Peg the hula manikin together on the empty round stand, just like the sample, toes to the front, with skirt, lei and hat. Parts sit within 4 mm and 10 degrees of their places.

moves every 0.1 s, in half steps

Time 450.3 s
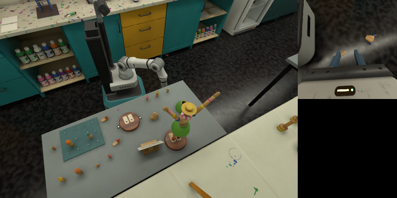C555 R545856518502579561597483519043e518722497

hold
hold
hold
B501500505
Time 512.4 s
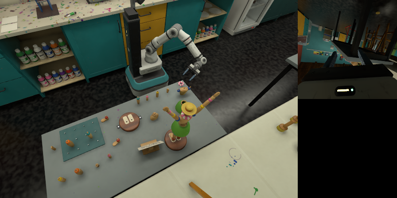C555 R585754491433525430574534441068e561693580

R532582599549498520500
R530582601549496520500
R530582601547494521500
R528580600547490521500
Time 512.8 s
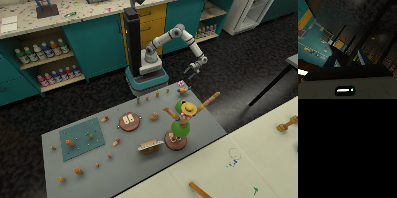C555 R592772513430537439568562461068e568696585

R528580600549488520500
R528578600548486519500
R529578602546484520500
R529578602548484519500
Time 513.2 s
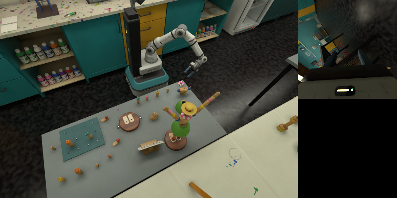C555 R600791538429547447557582497068e576701592

R528580600546482517500
R528580600545480516500
R529580599545478513500
R528582597544478511500
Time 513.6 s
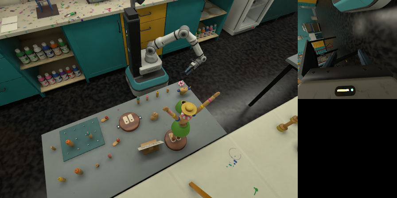C555 R606808559431555454544583533068e585708601

R528582597543478510500
R531582598542476505500
R531582598541476504500
R531584598540474502500
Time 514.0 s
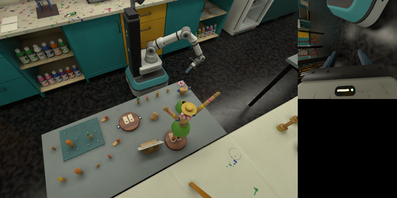C555 R612824578434564459533573561068e592716610

R530584596538474500500
R528582597539474498500
R529582599538474496500
R532582599536474494500
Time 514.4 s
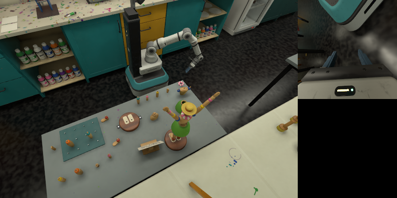C555 R618842600441574466517552584068e597726621

R532582599535474493500
R532582599534472491500
R530580601534472489500
R530580601533472487500
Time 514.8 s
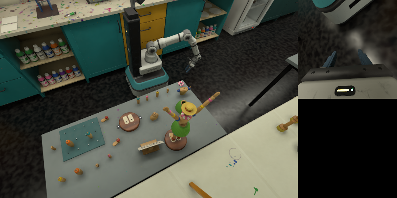C555 R625862624452585476498526597068e600736631

R532578602532472485500
R530574601529474485500
R527566593526476485500
R521554575522480486500
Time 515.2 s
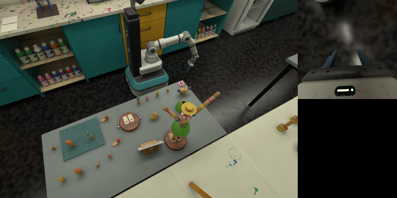C555 R631878646465593487479506598068e601746642

R516538553517484489500
R509520528
R505506509
R501500502500500497500
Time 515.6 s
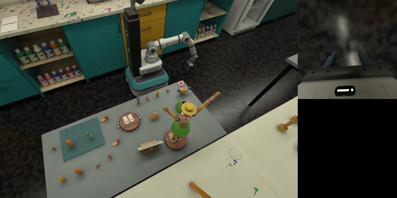C555 R633883654470595491473500596068e601750645

hold
hold
hold
B502500497
B506500493
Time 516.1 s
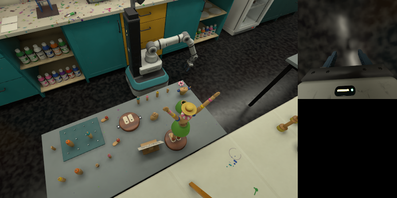C555 R634883654471595491473501596068e601750645

B510500486
B514499477
R500500497 B518499470
B522498464
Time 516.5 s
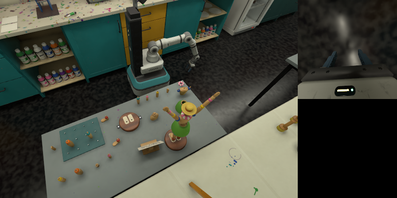C555 R639883651471595492475501597068e608750643

B527497458
B531496454
B534495450
B538492447
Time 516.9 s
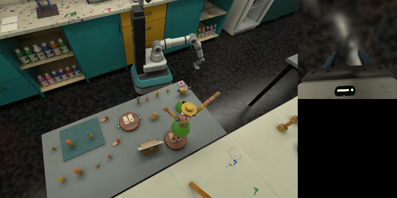C555 R656883638470595496488501599068e622750635

R502500499 B541491446
B545489446
B547487444
B550485441
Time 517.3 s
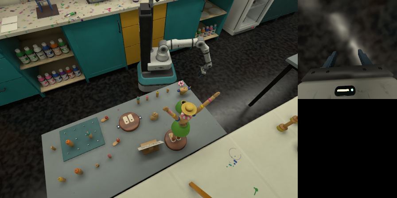C555 R675883617469595501506501600068e641750620

B553483439
R499500498 B555481437
B557479433
B560476431
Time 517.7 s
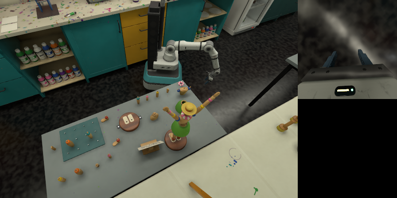C555 R691883594470595506522501597068e661750600

B562474427
B563471424
B563469425
B564466425
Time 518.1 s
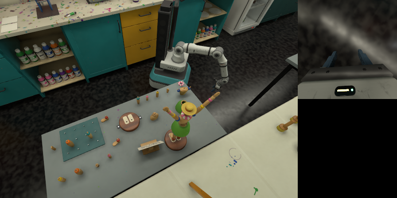C555 R709883557472595513545501589068e679750574

R499500498 B564463427
B563461427
B562457429
B560454429
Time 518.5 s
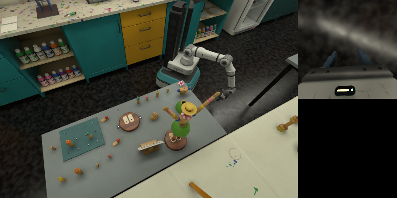C555 R717883521476595519564501577068e692750543

B560451430
B558448432
B556446437
B552444442
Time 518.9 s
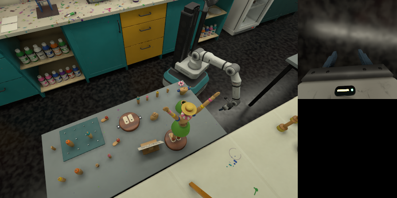C555 R718883485481595524579501562068e698750512

B550441446
B546439448
B542436451
B538434455
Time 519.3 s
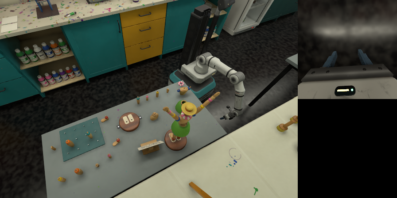C555 R714883456485595527588501548068e699750486

B534432460
B530430466
R502500499 B527428471
B522427476
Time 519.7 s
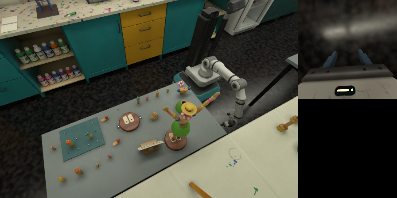C555 R708883437488595528593501537068e696750467

B517426482
B514424490
B509423496
B505422503
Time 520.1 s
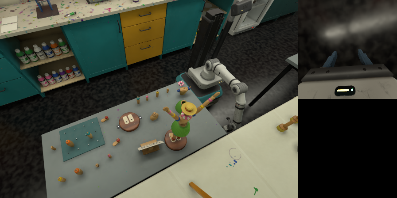C555 R702883425491595529596501529068e693750457

R501498502 B502421510
B503421513
B509421503
B518422496
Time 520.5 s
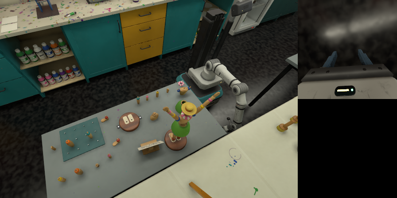C555 R703883423491595529596501529068e694750456

B528422500
B536422501
B543422501
B548422499
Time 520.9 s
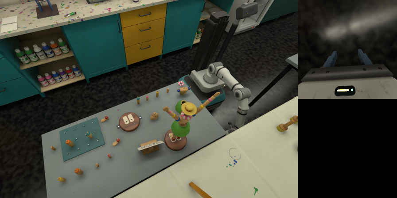C555 R703883409492595529597501525068e696750442

B552422497
B556422495
B558422495
B559422495
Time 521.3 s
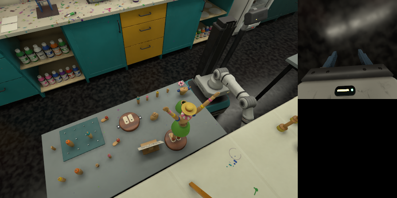C555 R705883386493595530598501520068e699750420

B559422496
B558422496
B556422498
B551422500
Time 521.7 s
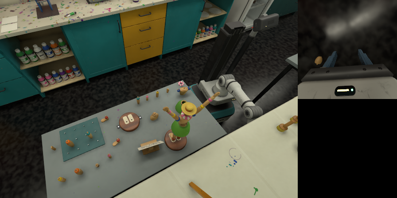C555 R705883364495595530599501515068e701750397

B545421502
B539421505
B532421508
B524420511
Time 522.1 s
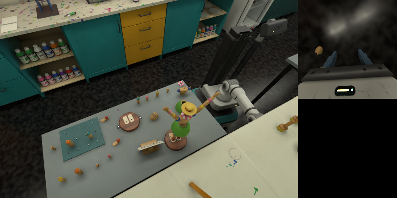C555 R704883350496595530599501512068e701750382

B515420514
hold
hold
hold
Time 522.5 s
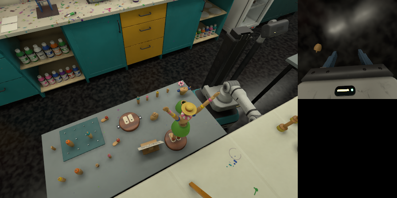C555 R707883347496595530599501513068e703750380

hold
hold
hold
hold
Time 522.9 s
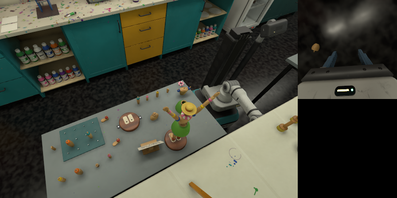C555 R709883347495595530599501515068e705750381

R496502498500502500493 B500500500
R475510494507508502500
R441522490512514503500
R431534490519514505500
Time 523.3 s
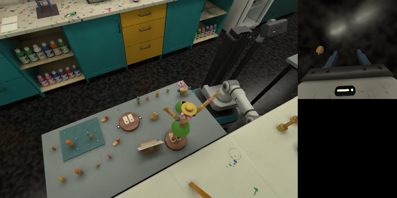C555 R701885347496594535600501508061e699755380

R407538489522518508500
R389542488521518507500
R381542487516518505500
R385546489510526500500
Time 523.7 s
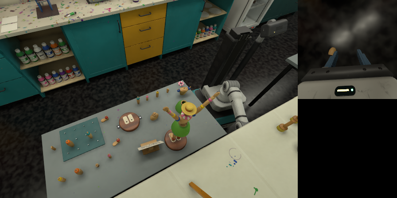C555 R680894343497587549600505496061e685776379

R396550490503534495500
R422548495499534493500
R453540499497528492500
R477522500496516495500
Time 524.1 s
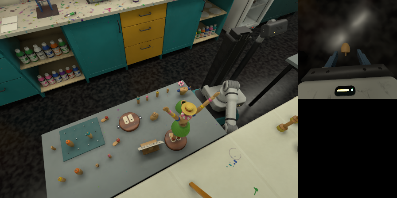C555 R663904342513586549596501473061e671795384

hold
hold
R500500500
R501502502
